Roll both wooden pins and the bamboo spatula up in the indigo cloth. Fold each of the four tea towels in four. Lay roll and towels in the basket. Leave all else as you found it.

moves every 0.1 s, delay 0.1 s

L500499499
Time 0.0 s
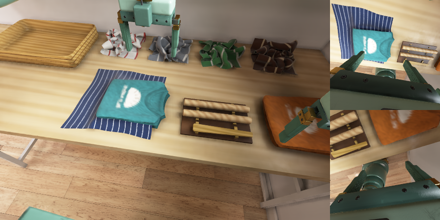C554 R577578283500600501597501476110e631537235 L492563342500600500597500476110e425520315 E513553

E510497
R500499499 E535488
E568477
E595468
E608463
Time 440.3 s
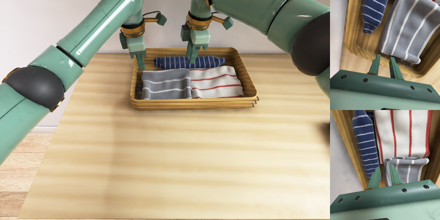C555 R524592370496599510516511402026e563536302 L482592363505599512517511402026e438558301 E500554

R505492498502488499500 L496493476502487498500
R504494497502487498500 L495495483501486499500
R504496496501485497500 L496496490499485499500
R504497493500483497500 L497497495498484499500
R504497490500483497500 L496498497498483498500
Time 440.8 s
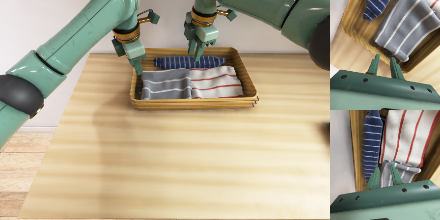C555 R526589369496599512542512410030e568533302 L479589354504599516543513411030e426561299 E500554

R504497488501484497503 L496498497499483498503
R504498487501484497500 L497497497499483499500
R504498486500484497500 L496497498499483499500
R504498485500483497500e514499497 L496498498500484498500
R503498484500483497500 L497499498500484498500
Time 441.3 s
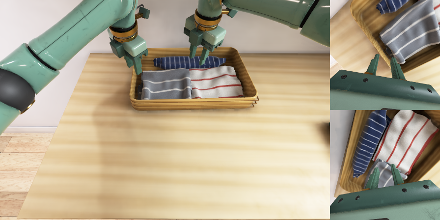C555 R528588362498599513569510429033e576531300 L477588353501599515570510429033e423558300 E500554

R503499484500484497500 L497499498499483499500
R504499486501484497503 L496499498499483499503
R504499487501484497500 L496498497499484498500
R503499488500484497500 L497499496499484498500
R503499489499485498500 L497499496500485499500e497500500
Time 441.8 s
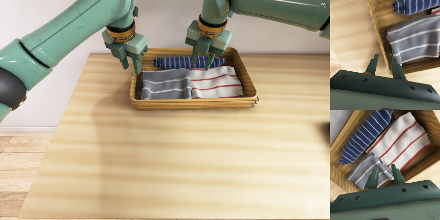C555 R530588355500599514589506454036e583529298 L475588352500599514589506455036e421555300 E500554

R503500490499486498500 L497499496500486498500e496501499
R503500490500486498500 L498500496500487498500
R503500490500486498500 L497500495500486498500
R503501491499487498500 L497501494500486498500
R502502492499487498500 L497501494500487498500
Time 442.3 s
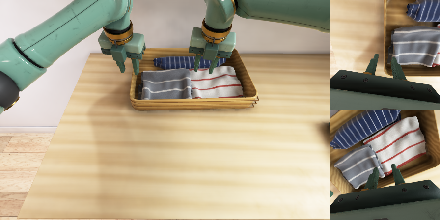C555 R531588349500599514598502480036e587528297 L473588350500599513598503481036e418554300 E500554

R502502492500486498500 L498502494500487498500
R502501493500489499500 L499501495500489499500
L499500497
hold
hold
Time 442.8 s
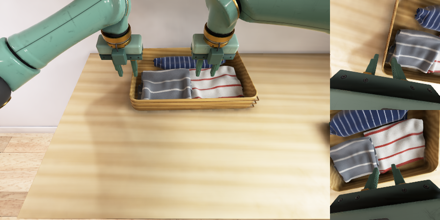C555 R532589347500599513600500498036e590527295 L472589348499599514600501499036e415553299 E500554

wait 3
B500498500
B500493500
B500488500
B500484500
B501479500
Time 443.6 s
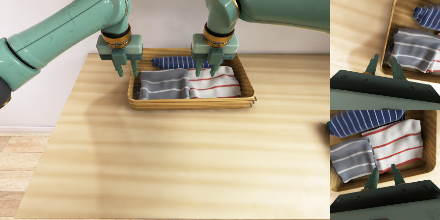C555 R532589347500599513600500498036e590527295 L472589348500599513600501498036e415553299 E500554

B501474501
B500469501
R501499499 B500464500
B500461500
B501457501
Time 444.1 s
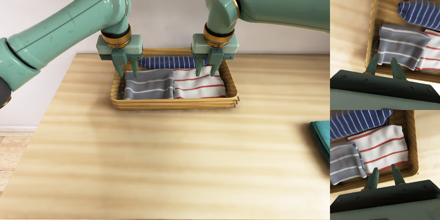C555 R532589347500599513600500498036e590527296 L472589348500599513600501498036e415553299 E500554

B501453501
B500449500
B500446500
B501443501
B501440501
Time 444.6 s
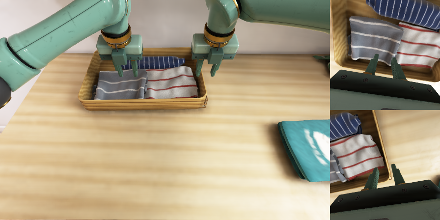C555 R532589347500599513600500498036e590527296 L472589348500599513600501498036e415553299 E500554

B501438501
B501436501
B500434501
B500433501
B501431501
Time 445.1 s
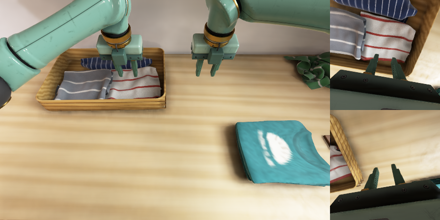C555 R532589347500599513600500498036e590527295 L472589348499599513600501498036e415553299 E500554

B501430500
B501430500
B501429501
B501431501
B501431501
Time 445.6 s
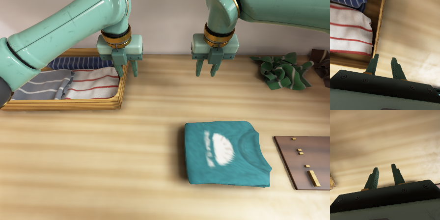C555 R532589347500599513600500498036e590527295 L472589348499599513600501498036e415553299 E500554

B501432501
B501432501
B500434501
B500436501
L499499499 B501439500
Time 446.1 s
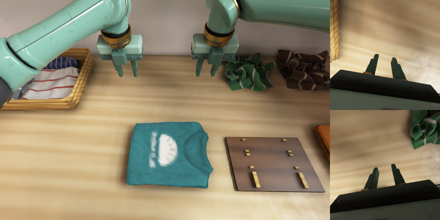C555 R532589347500599513600500498036e590527295 L472589348499599513600501498036e415553299 E500554

B501441500
B501444501
B501448501
B500451501
B500455501
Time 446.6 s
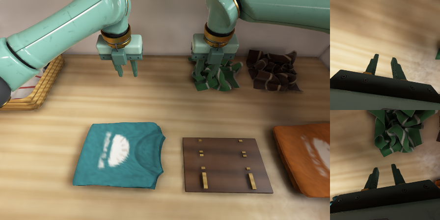C555 R532589347500599513600500498036e590527295 L472589348499599513600501498036e415553299 E500554

B500459500
B501462500
B501466500
B500471500
B500476501
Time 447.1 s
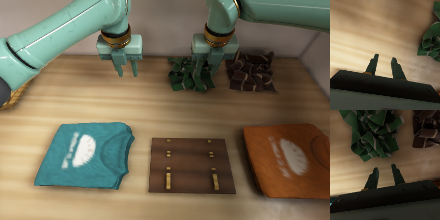C555 R532589347500599513600500498036e590527295 L472589348499599513600501498036e415553299 E500554

B500480501
B500485500
B500490500
hold
hold
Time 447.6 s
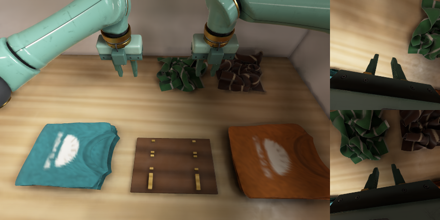C555 R532589347500599513600501498036e590527295 L472589348499599513600501498036e414553299 E500554

R500499499 L501500500
R507500499 L513501500499498500500
R513501499499499500500 L525502500499496499500
R515501500 L529503502499495499500
R513502500499499500500 L528505503499495499500
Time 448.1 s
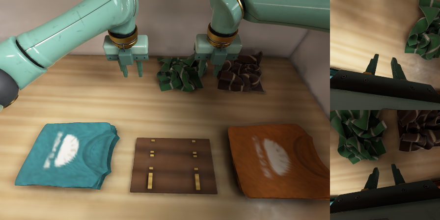C555 R535589346500599513600500498036e592527295 L478590348500599512600500501036e419553300 E500554

R512503500499499499500 L526508502499495499500
R512503500499498499497 L524509502499495499497
R511503500 L523511503499495499500
R510504500499499500500 L522512504498495499500
R509506501498498500500 L521516503497495499500
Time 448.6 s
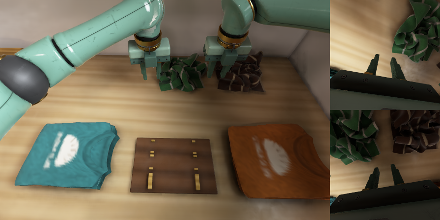C555 R542591347500599511600500501033e596528293 L492594349500600509599499511033e434553302 E500554

R508508502498497500500 L520520503496495499500
R507509502498497499500 L519525504495495499500
R507510502498497499500 L516527504495495500500
R504506501499498500500 L509518502497497500500
hold
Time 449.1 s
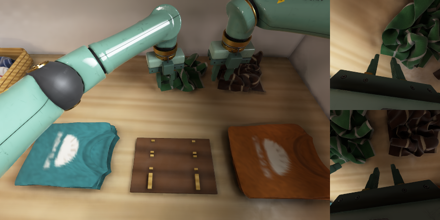C555 R546596348501600507600499506033e596530292 L503607352500600500598500521033e450556301 E500554

hold
R499499499
L500500500
L500503501
L500506501501500500500
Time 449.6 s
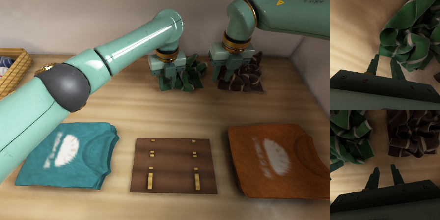C555 R547596348500600507600499506033e597530292 L503608352500600500598500522033e451556301 E500554

L500508502
L500507502
L500504500
hold
hold
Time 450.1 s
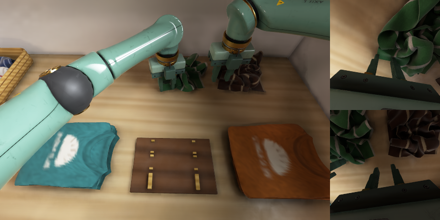C555 R547596348500600507600499506033e597530292 L504612353500600500598500522033e453557300 E500554

L500499500
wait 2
L500500499
L500501499
L500503500
L500503500
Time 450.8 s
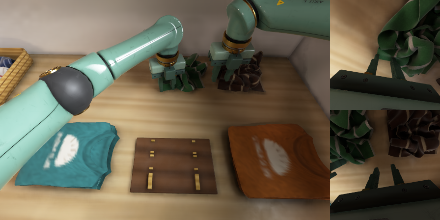C555 R547596348500600507600499506033e597530292 L504612353500600501598500522033e453558300 E500554

L500504499
hold
L500504499500500500493
L500503499
hold
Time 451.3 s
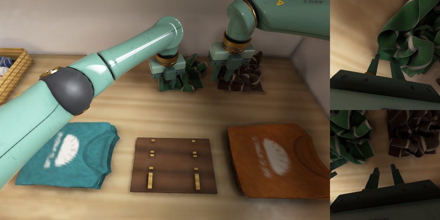C555 R547596348500600507600499506033e597530293 L504612353500600501598499522026e453558300 E500554

hold
L499503499499500500492
hold
hold
hold
L499503500500500501493
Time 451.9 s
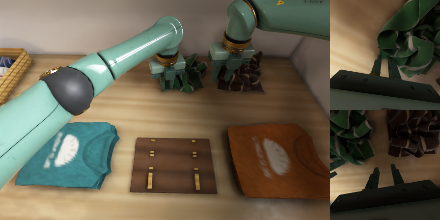C555 R547596348500600507600499506033e597530293 L504612353500600501598499522019e453558300 E500554

hold
hold
hold
L500503499500500500494
L500503499500500500494
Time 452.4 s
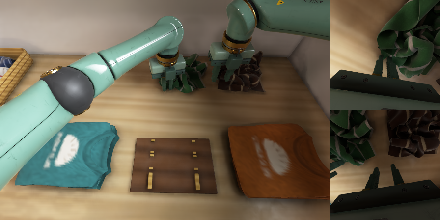C555 R547596348500600507600499506033e597530293 L504612353500600501598500522003e453558300 E500554

L499503499499500500495
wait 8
L500504499
hold
hold
R497501502 L493497497500502500500
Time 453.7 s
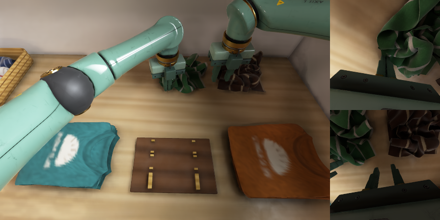C555 R547596348500600507600499506033e597530293 L504612353500600501598500522002e453558300 E500554

R495502504 L486491495501504500500
R492502503499500500500 L482490495501504500500
R491502501 L482494494501503500500
R491503501499500500500 L482498494501503500500
R490504502 L481499495501503500500
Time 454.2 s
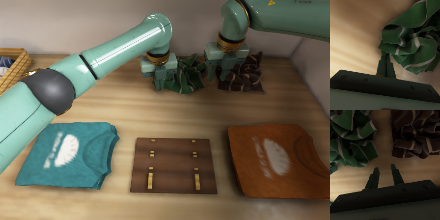C555 R543598349500600506600499506033e593531294 L496609351500600503599499516002e442559301 E500554

R489503501499500500500 L479499495
R488503500 L478498495500502501500
R487503500499500500500 L477498496501503501500
R487503500 L478499496501503500500
R492502500 L487500497500502500500
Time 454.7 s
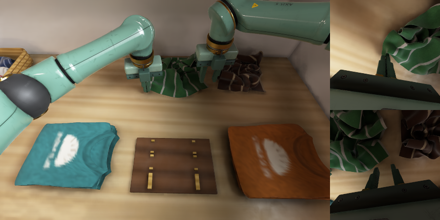C555 R537600350500600503600499506033e587532297 L484609349500600505599499511002e429561300 E500554

L496500499
hold
hold
hold
R501505500499497500500 L502500500
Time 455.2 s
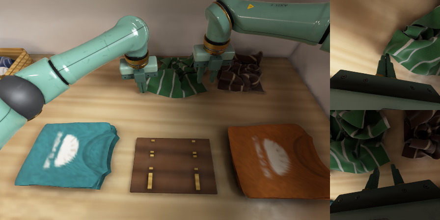C555 R535600350500600504600499506033e586533298 L482609349500600505599499510002e426562299 E500554

R502510501498495500500 L503500500
R502513501498495500500 L503500501
R502512500499494500500 L503499501
R502512500499494500500 L503499500501500500500
R501513500499495500500 L502499499
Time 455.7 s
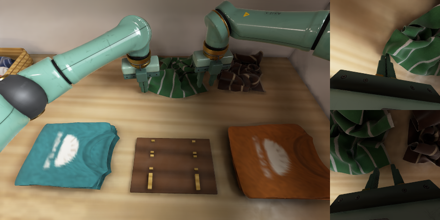C555 R536606351500600501599500516033e585535298 L483609349500600505599499510002e427561299 E500554

R500514500499496500500 L502500499
R500513500 L502500500
R501508500500499500500
hold
R500499499
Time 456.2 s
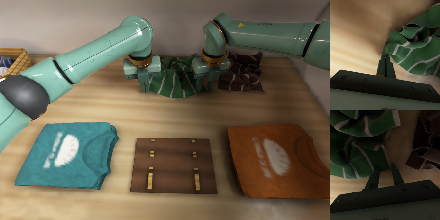C555 R537612351500600499598500521033e583539298 L484609349500600505599499510002e428562300 E500554

L500499499
hold
R498500499
R497501499
R498502499
hold
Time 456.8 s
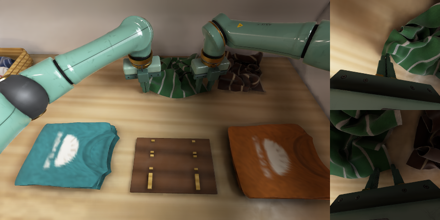C555 R536613351500600499598500521033e583539299 L484609349500600506599499510002e428562300 E500554

R500501500
R499501500500500500494
hold
R500501499500500500497
R500502499500500500490
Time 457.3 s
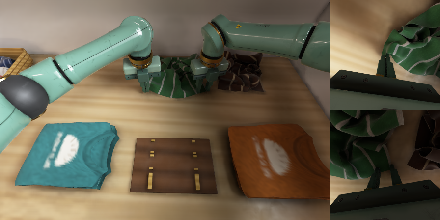C555 R536613351500600499598500521027e582540299 L484609349500600506599499510002e428562300 E500554

R500502499500500500494
hold
R501502499500500500493
R501503499
hold
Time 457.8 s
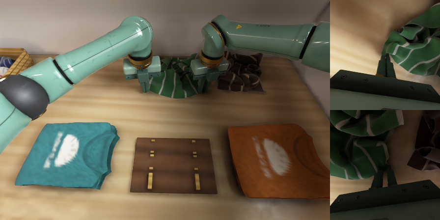C555 R536613351500600500598500521012e583540299 L484609349500600506599499510002e428562300 E500554

R500502499
R500502499500500500494
R500503499500500500494
R500503499500500500495
R500502499500500500495
hold
R501503499
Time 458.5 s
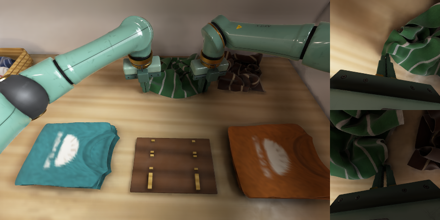C555 R536613351500600500598500521009e583540299 L484609349500600506599499510002e428562300 E500554

hold
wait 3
R501493498501502501500 L499494500501501499500
R501483497503504502500 L498488500502502498500
R500477496504504503500 L497485499502502497500
R499476494504504503500 L497484497502502496500
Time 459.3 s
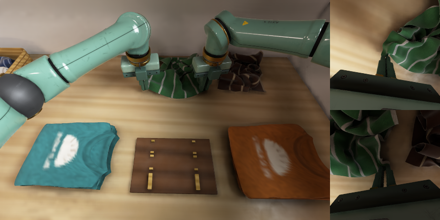C555 R536609350498600504599502517008e586538298 L484606349503600507600497508002e426561299 E500554

R499477491505505504500 L497483496504503496500
R500477488506506505500 L497481494506503497500
R500477485507506505500 L497479489506502497500
R499476482507506504500 L497479485506502497500
R499476480506506504500 L497478483507502497500
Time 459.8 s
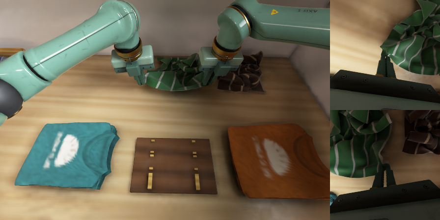C555 R535596344491598516599508507008e597532292 L482595345510598517599489503002e417559298 E500554

R499476479506506504500 L497477482507502497500
R499476477507506504500 L497477480507502498500
R499476476508506503500 L496476478508502499500
R498475475508506502500 L496475476509502500500e485489496
R498474475508506501500 L497474474509502501500e488487497
